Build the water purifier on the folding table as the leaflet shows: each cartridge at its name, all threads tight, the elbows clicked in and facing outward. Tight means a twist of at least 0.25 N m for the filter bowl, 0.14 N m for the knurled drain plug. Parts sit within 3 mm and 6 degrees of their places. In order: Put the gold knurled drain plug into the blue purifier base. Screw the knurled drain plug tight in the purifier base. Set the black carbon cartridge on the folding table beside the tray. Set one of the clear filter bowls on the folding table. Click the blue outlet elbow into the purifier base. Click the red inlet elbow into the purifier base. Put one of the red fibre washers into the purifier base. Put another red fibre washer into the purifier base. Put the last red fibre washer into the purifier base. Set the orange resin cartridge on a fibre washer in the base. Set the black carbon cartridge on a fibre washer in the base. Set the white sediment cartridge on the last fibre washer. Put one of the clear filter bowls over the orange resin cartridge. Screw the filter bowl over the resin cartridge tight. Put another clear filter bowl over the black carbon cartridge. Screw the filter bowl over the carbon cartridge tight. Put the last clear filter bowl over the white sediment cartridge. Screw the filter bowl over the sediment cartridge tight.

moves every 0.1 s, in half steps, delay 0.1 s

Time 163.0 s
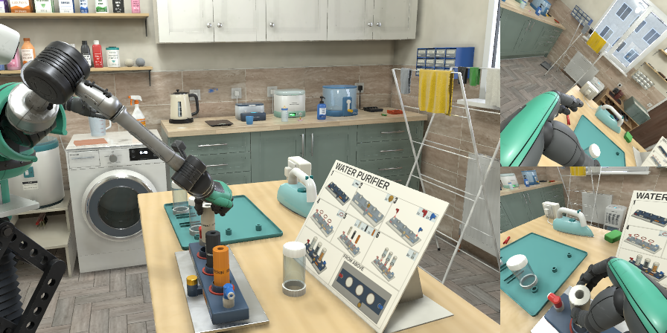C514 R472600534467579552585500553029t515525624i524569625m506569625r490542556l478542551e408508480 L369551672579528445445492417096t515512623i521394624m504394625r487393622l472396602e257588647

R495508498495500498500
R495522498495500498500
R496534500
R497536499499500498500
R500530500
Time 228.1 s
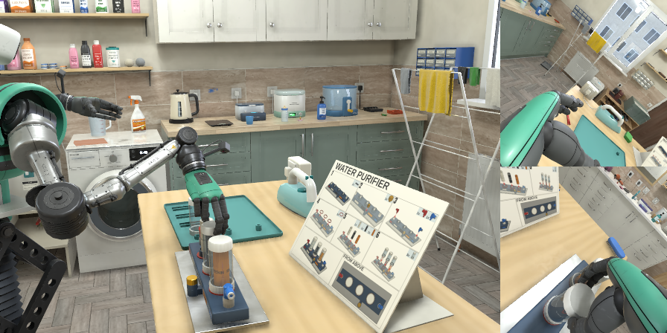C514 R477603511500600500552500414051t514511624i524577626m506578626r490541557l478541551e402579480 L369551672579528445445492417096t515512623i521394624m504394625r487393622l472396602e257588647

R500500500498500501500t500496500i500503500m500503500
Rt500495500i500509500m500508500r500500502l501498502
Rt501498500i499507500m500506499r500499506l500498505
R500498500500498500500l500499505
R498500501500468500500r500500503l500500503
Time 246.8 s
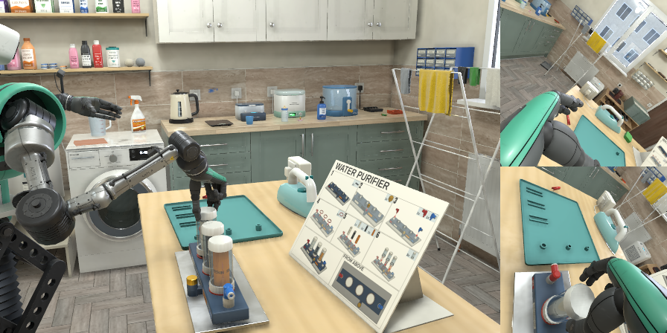C514 R471602535501600499532500595062t515508624i523585626m507585625r490540566l478539560e394582478 L369551672579528445445492417096t515512623i521394624m504394625r487393622l472396602e257588647

R499498498500390500500
R499498498500390500500
R499498498500390500500e578424524
R499498498500392500500t500502500i500498500m500497500e576404523
R499498498498392501500t500505500i500496500m500495500
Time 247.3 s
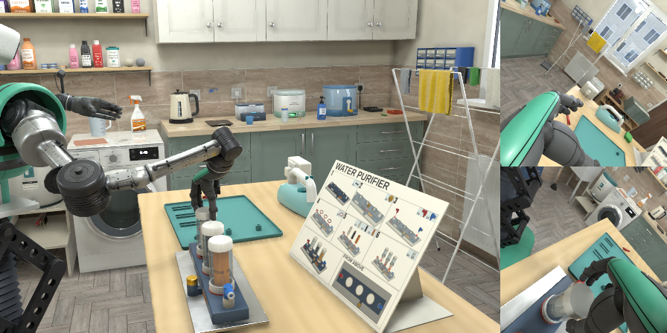C514 R470602535501600501438500578062t515508625i523585626m507585625r490540566l478539560e413568483 L369551672579528445445492417096t515512623i521394624m504394625r487393622l472396602e257588647

R502498499498398501500i500496500m500495500
R502498499500436500500t500504500i500495500m500495500
R500498500500480500500t500499500i500495500m500495500
R499500498500512500500i500495500m500495500
R499500498502530499500i500495500m500500499
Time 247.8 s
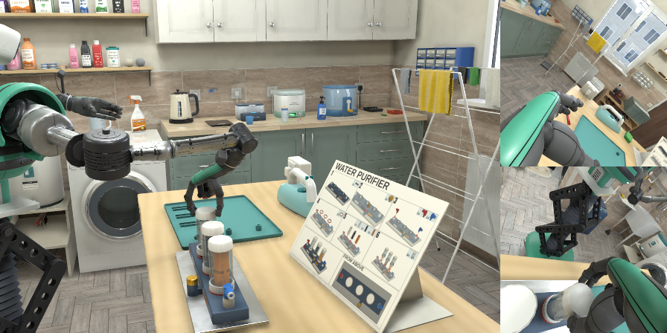C514 R470601535500600500406500533052t515511625i523579626m507578626r490540566l478539560e425551489 L369551672579528445445492417096t515512623i521394624m504394625r487393622l472396602e257588647

R500500500502560499500t500504500i500499500m500498500e468546474
R501500502500588500500t500509499i500497499m500496499r500500498l501500498
R501502502501604502500t501514499i499495499m499493499r500500497
R501502502501608502500i499494499m499493498r500500497l501501497e427568462
R501500502500608500500t501514498i499493499m499491498r500500497
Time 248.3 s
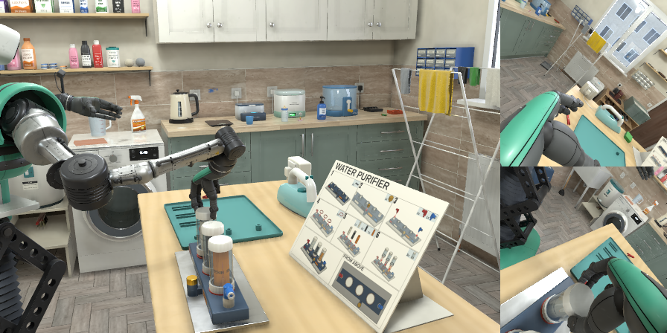C514 R470602535500600500447500585049t515513624i524577625m506577625r490540564l479539558e415564483 L369551672579528445445492417096t515512623i521394624m504394625r487393622l472396602e257588647

R501500502500608500500r500500497l501500498
R501500502502606499500r500500497l500500498
R501500502503606501500r500500497l500500498
R501500502503606501500e434526483
R501500502501608502500m500493498r500501497l500501498
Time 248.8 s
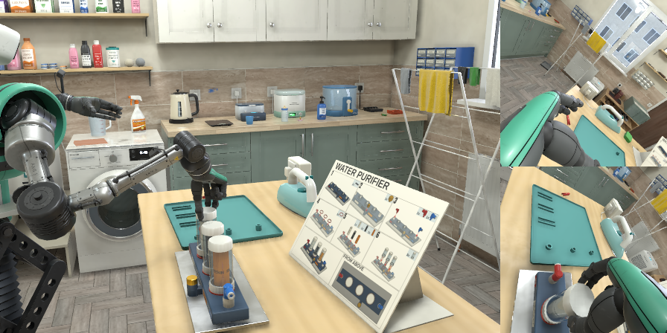C514 R471602535500600500540500591048t515513624i524576625m506576625r490540559l479540554e396578476 L369551672579528445445492417096t515512623i521394624m504394625r487393622l472396602e257588647

R501502502500608500500
R501502502500606500500
R500500500500606500500t501514499r500501499l500501498
R500500500501608502500
R502500499501608502500
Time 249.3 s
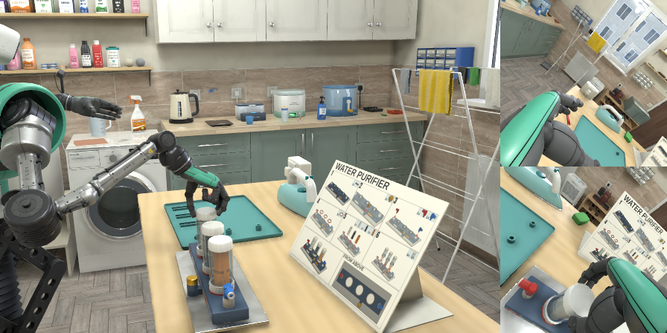C514 R471602535500600499596500528048t514513624i524576625m506577625r490541557l478541552e389581475 L369551672579528445445492417096t515512623i521394624m504394625r487393622l472396602e257588647

R502500499500604500500m500492498r499501499
R501500497498590501500
R501500497498576501500
R501500497499568503500t503513499i500495500m500493499r500501500e564462518
R499500498499552503500t501506500i500498500m500497500e559432496
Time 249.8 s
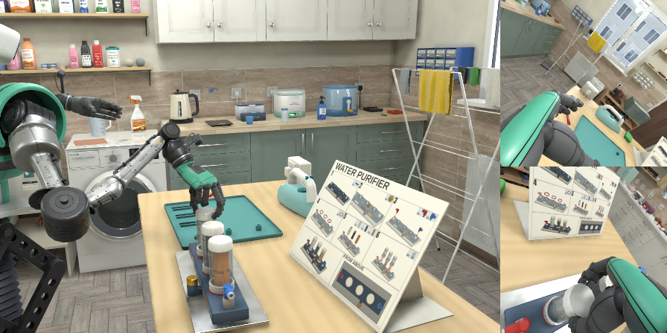C514 R471602535501600501581500442048t513513624i524576625m506577625r490542556l478542551e402582483 L369551672579528445445492417096t515512623i521394624m504394625r487393622l472396602e257588647

R500500500497530504500t501500500i500501500m500501500r500499500e545430487
R500500500497514504500t500499500r500499500
Rt500498500i500502500m500502500
Rt500498500i500502500m500502500
Rt500496500i500504500m500504500
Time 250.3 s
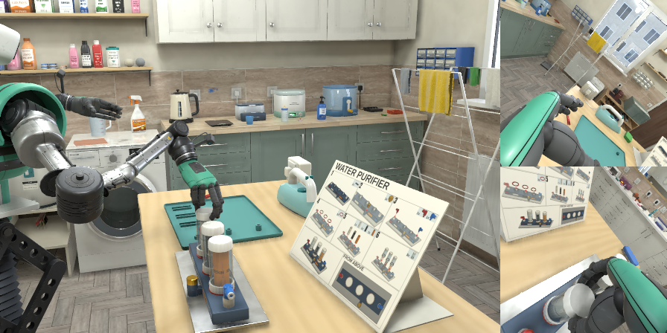C514 R471602534500600500568500426053t513510624i524578625m506579625r490542556l478542551e411571482 L369551672579528445445492417096t515512623i521394624m504394625r487393622l472396602e257588647

Rt501496500i500507500m500506500r500500503l500499504
Rt502498500m500505500r500499504l500499503
Ri500504500r500499507l501498506
R500500500500488500500t501501500l501499503
R499500503500446500500m500501500r500500504l500500503e461504469
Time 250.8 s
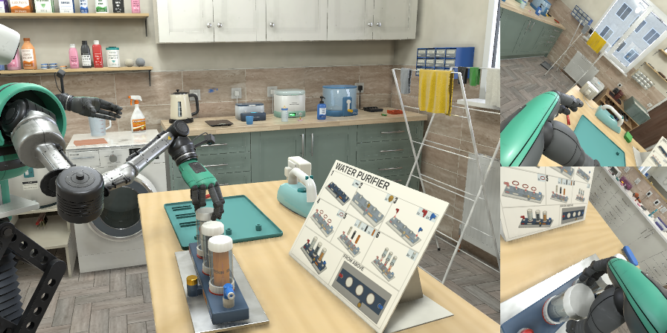C514 R471602534499600500568500427063t515507624i524585625m506585625r490541562l478540556e411571482 L369551672579528445445492417096t515512623i521394624m504394625r487393622l472396602e257588647

R496500502500408500500r500500502l500500502
R494500501499390498500r500500502e411514448
R496498502501386497500
R499498503501386497500l501500501e428502466
R499498503501388497500
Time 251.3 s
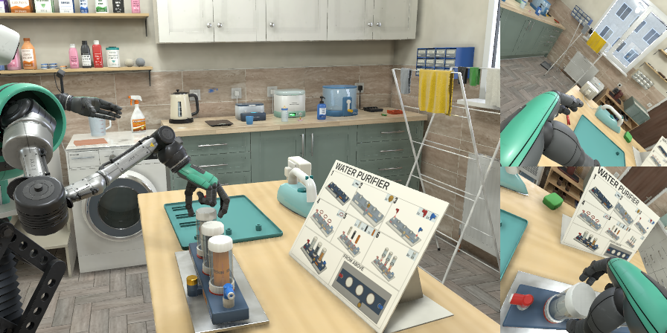C514 R471602535499600499600501503063t515508624i524585625m506586625r490541566l478539559e395574473 L369551672579528445445492417096t515512623i521394624m504394625r487393622l472396602e257588647

R498500501501388497500
R499500498502388499500
R499498498502386499500e525508514
R500498500502386499500
R501498502502386499500
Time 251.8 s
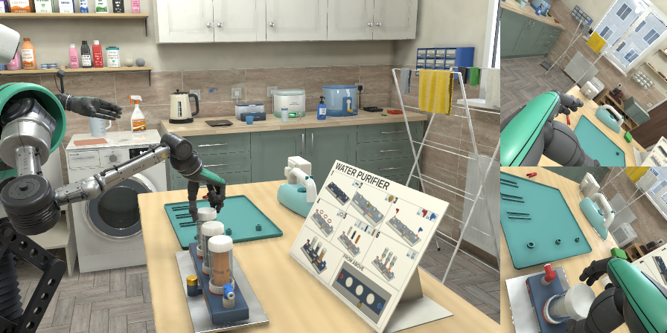C514 R470602535500600499551501586063t515508624i524585625m506586625r490541566l479539559e391572470 L369551672579528445445492417096t515512623i521394624m504394625r487393622l472396602e257588647

R500498500500386500500
R499498498500386500500
R499496498500386500500e584440535
R499496498500388500500
R499498498498388501500t500504500i500496500m500496500
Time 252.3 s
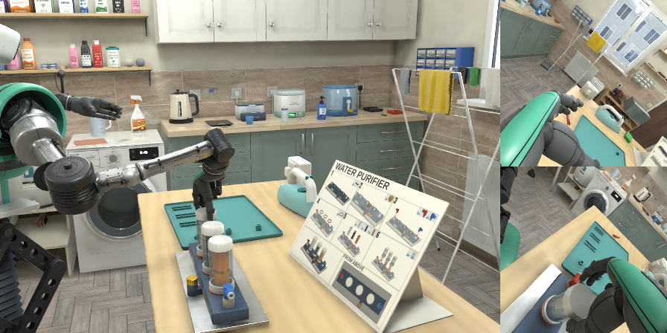C514 R470602535501600500453500588063t515508624i524585625m506586625r490541566l479539559e410565477 L369551672579528445445492417096t515512623i521394624m504394625r487393622l472396602e257588647

R499498498498388501500t500505500i500495500m500495500e574422554
R502498499498402501500t500505500i500495500m500495500
R500500500498444501500t500499500i500495500m500495500
R500498500500486500500t500499500i500495500m500495500
R497498499500514500500i500495500m500495500
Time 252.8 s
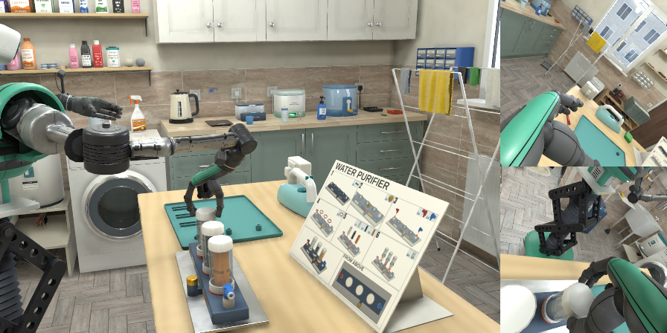C514 R470602535500600500405500532053t515510624i524578625m506579625r490541566l479539559e425548488 L369551672579528445445492417096t515512623i521394624m504394625r487393622l472396602e257588647

R499500498500534500500i500495500m500495500
R500500500500566500500i500501500m500495500
R501500502500594500500t500505500i499498500m500498499e447560456
R501502502501606502500t500510499i499496499m500496498r500500498l500500498
R500502500503606501500t502515499i499493499m500495498r500500497
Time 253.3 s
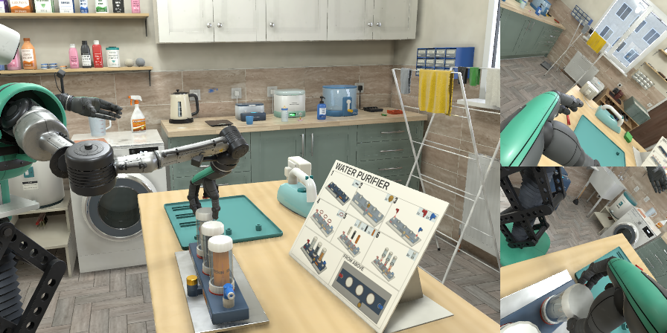C514 R470602535501600500428501570051t514510624i524576626m506575626r490541566l479539559e418557482 L369551672579528445445492417096t515512623i521394624m504394625r487393622l472396602e257588647

R498500501502606499500r500500497l501500497e421554458
R498500501500608500500t503515499i500493499m500493499r500500497
R499500503501608502500r500500497l501500498
R499500503503608501500t504514499r500500497l500500498
R496500502502606499500e433534486
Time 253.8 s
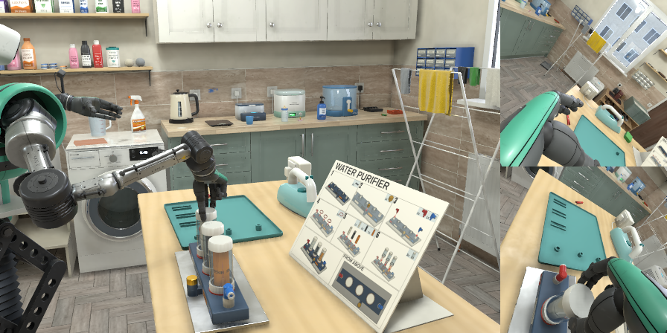C514 R471602535500600499526501597048t513511624i524575625m507575625r490540561l479539555e399570473 L369551672579528445445492417096t515512623i521394624m504394625r487393622l472396602e258588647

R496500502500606500500t505515499i499493499m499493498r500501497l500500498e446536497
R496502502500606500500
R496500502500608500500t506514499r500501497l500501498
R496500502500608500500
R497500504500606500500
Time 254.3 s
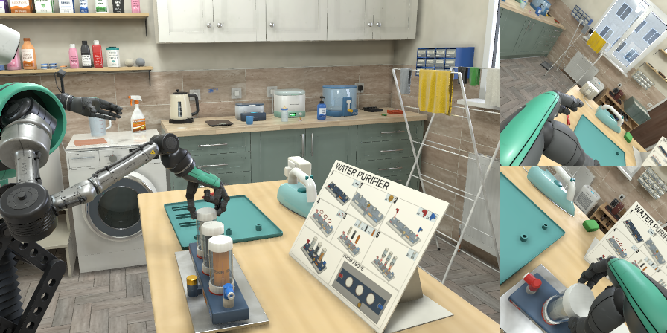C514 R471602535500600500594500533048t514512624i524576626m506576625r490541557l479540552e388577472 L369551672579528445445492417096t515512623i521394624m504394625r487393622l472396602e257588647

R497500504500606500500i499491499r499501499l500501499e561492524
R497500504498608501500e581480529
R498500501498608501500
R498500501498596501500t503508499i500494499m500495499e581478545
R499498503498564501500t500502500i500499500m500499500e558470528
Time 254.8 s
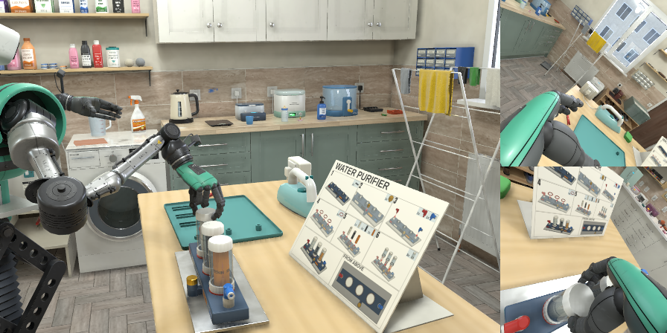C514 R471602534500600501581500442048t515512624i523576626m506576625r490542556l478541551e403576479 L369551672579528445445492417096t515512623i521394624m504394625r487393622l472396602e257588647

R499498503496530502500t500499500i500501500m500501500e534470509
Rt501499500i500501500m500501500
R498500501498502501500t501498500i500502500m500501500
Rt501497500i500502500m500502500
Rt500494500i500509500m500508500r500500502l500499502
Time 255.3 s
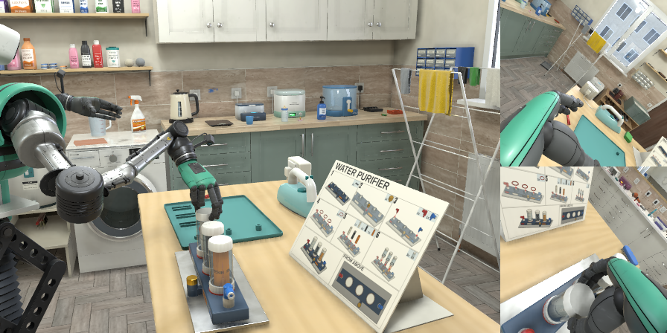C514 R471602535500600500567500426053t514510624i524579626m506579626r490542556l478541551e411571482 L369551672579528445445492417096t515512623i521394624m504394625r487393622l472396602e257588647

Rt501497500i500507499m500509499r501497503l501498503
Rt501500500m500505499r500498506l501498505
Ri500501500r500499504
hold
Rr500500502l500500502
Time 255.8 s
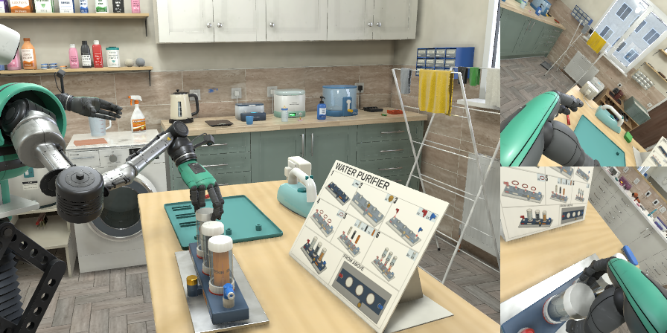C514 R471602535500600499567500426064t515508624i524586626m506586625r490540562l479539556e411571482 L369551672579528445445492417096t515512623i521394624m504394625r487393622l472396602e257588647

Rr500500502
Rr500500502l500500502
R500500500500498500500r500500502
R500502500501468502500r500500502l501500502
R499502503501424502500e442510458
R496500502500396500500
R496498502499388498500e413510451
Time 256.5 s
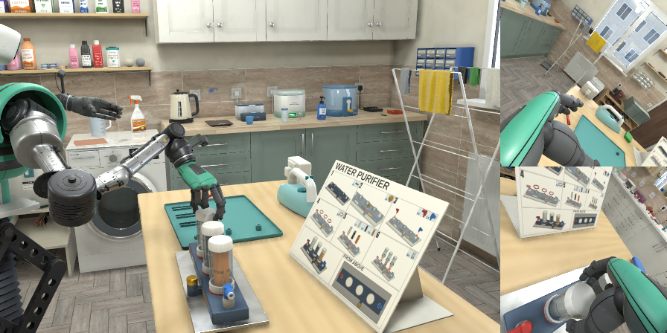C514 R471603535499600500584501445064t515508624i524586626m506586625r490540566l479539560e406572478 L369551672579528445445492417096t515512623i521394624m504394625r487393622l472396602e257588647

R498498501501386497500
R498498501501386497500
R500500500501388497500e462490479
R500498500501388497500
R500498500504388498500e512500505
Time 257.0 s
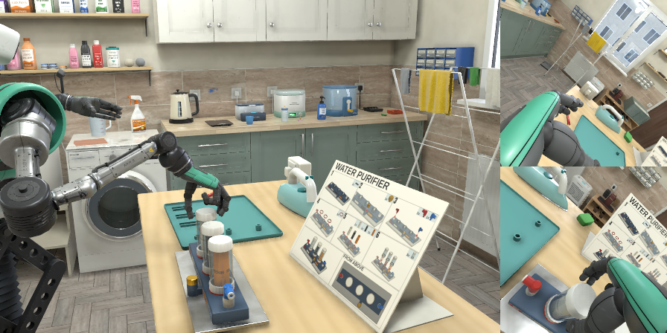C514 R470603535499600498591502542064t515508624i524586626m506586625r490540566l479539560e389573469 L369551672579528445445492417096t515512623i521394624m504394625r487393622l472396602e257588647

R500498500504386498500e534512521
R500498500502386499500
R500498500500386500500
R500498500500386500500
R500496500501386502500
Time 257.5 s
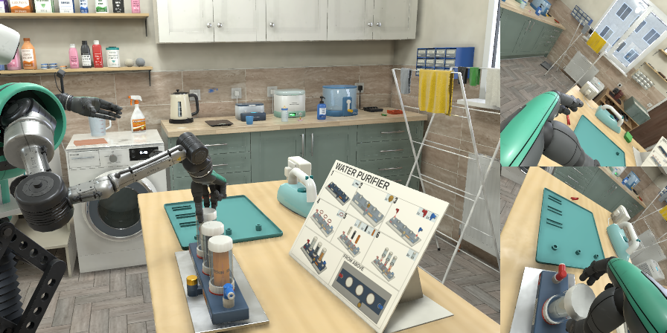C514 R470603535501600499512501599063t515508624i524586626m506586625r490540566l479539560e399571473 L369551672579528445445492417096t515512623i521394624m504394625r487393622l472396602e257588647

R499496498500386500500e585434536
R499496498500388500500t500501500m501499501
R499498498498388501500t500505500i500496500m501495501
R499498498498390501500m500495500
R499498498498422501500t500505500i500496500m500495500
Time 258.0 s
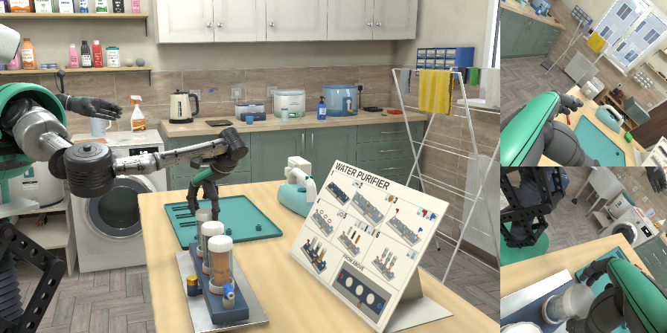C514 R470603535501600501422500563061t515509624i524585626m507585626r490540566l479539560e420556483 L369551672579528445445492417096t515512623i521394624m504394625r487393622l472396602e257588647

R500498500t500499500i500495500m500495500
R500498500500502500500m500495500
R500498500500520500500i500495500m500495500e490508490
R498500501500550500500i500495500m500495500
R498502501500582500500i500494500m500499500e452552457
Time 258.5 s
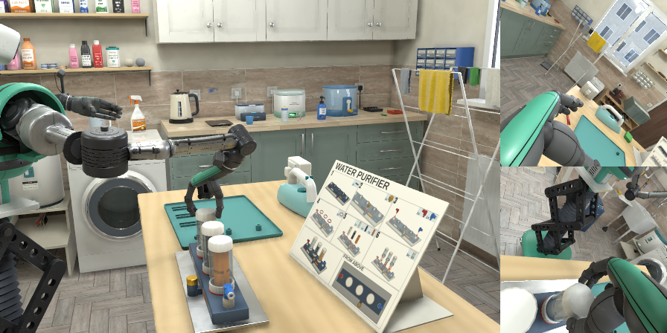C514 R470602535500600501408500538053t515510624i524578626m506577625r490540566l479539560e424550488 L369551672579528445445492417096t515512623i521394624m504394625r487393622l472396602e257588647

R500500500500602500500i500494500
R500500500501606502500t500505500i500498499m500498499
R501500502503608501500t500510500i499496499m500495499r500500498l500500498e423558457
R501500502502608499500t501514499i499494498m500492498r500500497l500500497
R501500502500608500500t501514499r500500497l501500497
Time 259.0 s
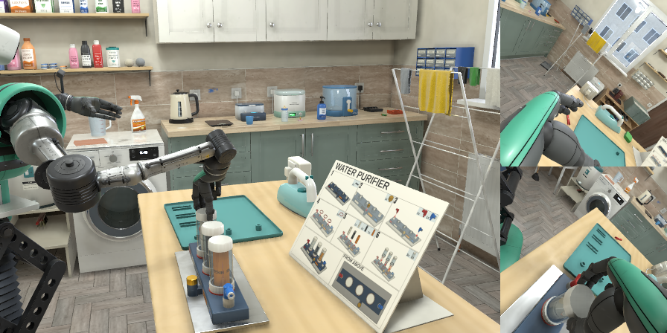C514 R470603535500600500469500595049t515510624i524574625m507576625r490540565l479539559e409565477 L369551672579528445445492417096t515512623i521394624m504394625r487393622l472396602e257588647

R501500502501606502500r500500497l501501497
R500500500503606501500r500500497e432534484
R500500500502606499500t502512499r500500497l500500498e443538494
R500500500500606500500m499492498r500500497l500500498
R500500500501608502500
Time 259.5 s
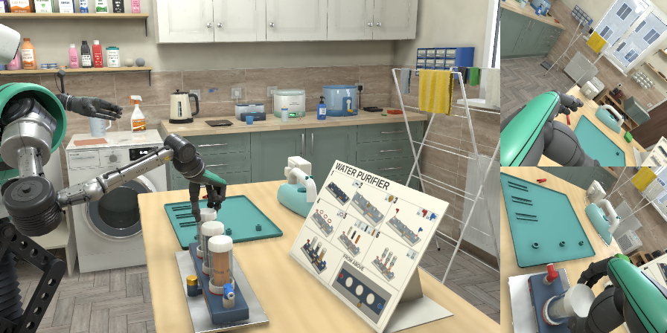C514 R471603535500600499560500580048t514512624i524574625m507576625r490540560l479540555e390574471 L369551672579528445445492417096t515512623i521394624m504394625r487393622l472396602e257588647

R499500498501608502500i499493499r500501498l500501498
R499500498500608500500
R497500499498608501500
R497500499498608501500r500501498l500501499e569490527
R497500499498608501500
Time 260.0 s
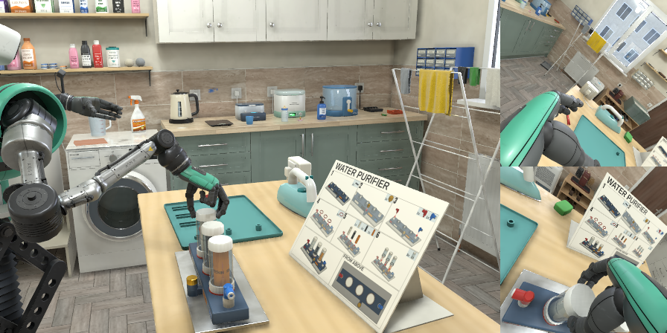C514 R471603535500600500600500496048t515513624i524575625m506576625r490541558l479540552e393578474 L369551672579528445445492417096t515512623i521394624m504394625r487393622l472396602e258588647

R496500497499606503500t501509499e588478546
R496498497498580501500t501504500i499497500m500496500r500500501
R496498497496546502500t500499500i500501500m500501500l500499501e544474519
R497498499497518504500i500501500
Rt500499500i500502500m500502500
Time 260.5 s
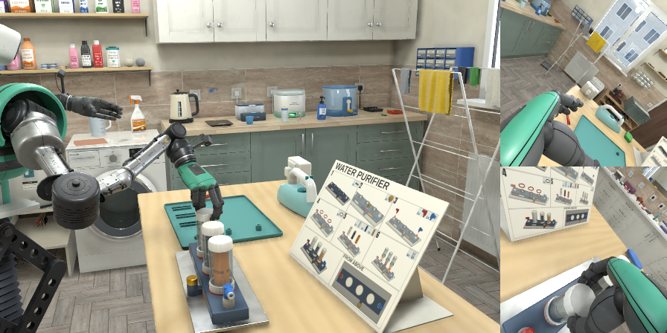C514 R471603535501600500569500428050t515512624i524576626m506577626r490541557l478541552e409573482 L369551672579528445445492417096t515512623i521394624m504394625r487393622l472396602e257588647

Rt500498500i500502500m500502500
R497500499498500501500t500496500i500503500m500503500
Rt500495500i500508500m500507500r500500503l501500502
Rt500498500r500499504l500500502
Rl501499505
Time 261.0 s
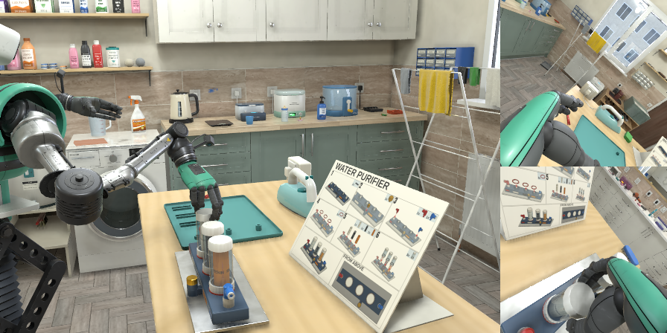C514 R471603534500600500568500426059t515508624i524581626m506583626r490541558l478540553e410572482 L369551672579528445445492417096t515512623i521394624m504394625r487393622l472396602e257588647

R501500502500468500500i499501500r500500502
R499500503500424500500r500500502l501499504e442506458
R496500502500396500500r500500502l500500502
R496498502499388498500r500500502e413508451
R498500501501386497500r500500502l500500501
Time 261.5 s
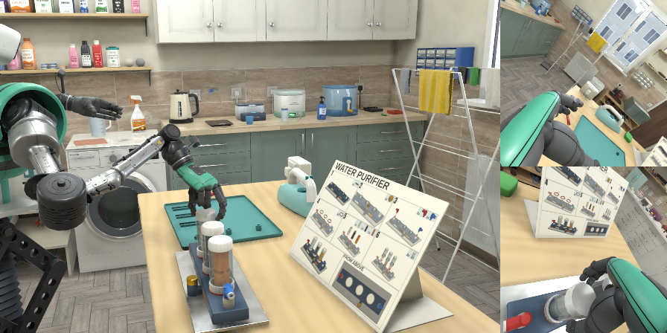C514 R471603535499600499593501463064t515507624i523586626m506586626r490540563l479539559e401573476 L369551672579528445445492417096t515512623i521394624m504394625r487393622l472396602e257588647

R498498501501386497500r500500502
R500498500501386497500
R500498500502386499500
R500498500502388499500e513496502
R500498500502388499500e536504517
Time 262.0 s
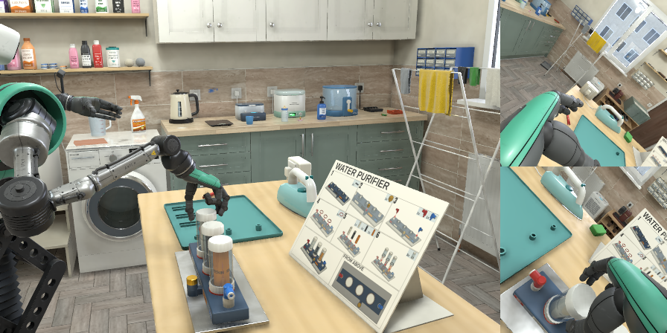C514 R470603535499600498580501559064t515507624i523586626m506586626r490540566l479539560e389573469 L369551672579528445445492417096t515512623i521394624m504394625r487393622l472396602e257588647

R500498500502386499500
R500498500502386499500
R500498500502386499500
R499498498500386500500
R499498498500386500500e588432537
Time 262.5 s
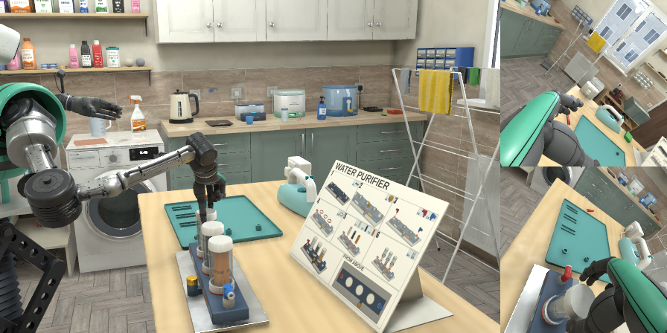C514 R470603535501600500492500600064t515507624i523586626m506586626r490540566l479539560e403569475 L369551672579528445445492417096t515512623i521394624m504394625r487393622l472396602e257588647

R499496498498388501500t500501500m500499500
R499498498498388501500t500505500i500496500m500495500
R501498497498388501500
R501498497498420501500t500505500i500496500m500494500
R500496500500464500500t500499500i500495500m500494500
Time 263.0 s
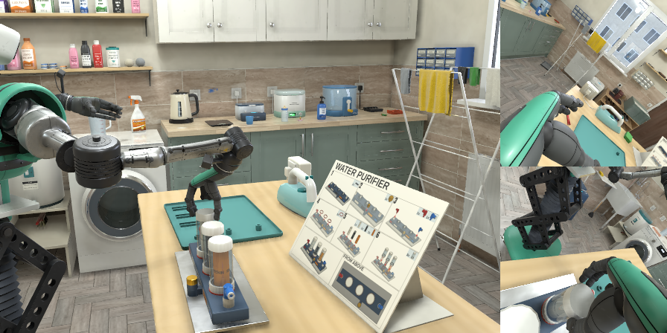C514 R470603534500600501411500545057t515510624i523583626m506582626r490540566l479539560e423552486 L369551672579528445445492417096t515512623i521394624m504394625r487393622l472396602e257588647

Ri500495500m500494500
Ri500495500m500494500
Ri500495500m500497500
R500500500500528500500i500495500m500499499e488514486
R501502502500566500500t500503500i500499500m500497499
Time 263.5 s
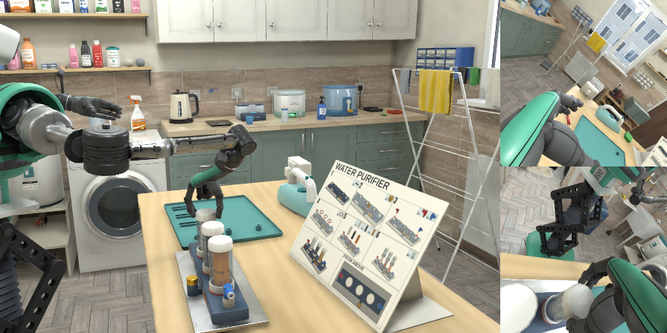C514 R470603534500600501405500531052t515509624i523576626m506576626r490540566l479539560e425549489 L369551672579528445445492417096t515512623i521394624m504394625r487393622l472396602e257588647

R500500500500590500500t500512499i500495499m500493498r500500499l500500498
R500500500501596502500t501521498i499491498m500489497r500500497e440560455
R501500502503596501500t502524496i499489497m500487496l501500497
R501500502500596500500r500500497
R501500502500596500500t503524496i499488498m499485496r500500497l501501497e427548464
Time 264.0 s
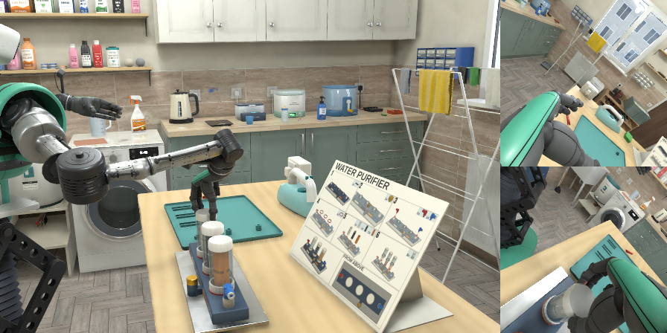C514 R470603535500600500450500587048t514512624i524574625m506575625r491540563l479539557e413562479 L369551672579528445445492417096t515512623i521394624m504394625r487393622l472396602e257588647

R498500501503596501500
R498500501503596501500i498488498r499500497l500500498
R498500501501594502500t504525496m500486496l500500498e434520474
R498500501500582500500r500501497l500500498e448522487
R498500501500566500500e462532500
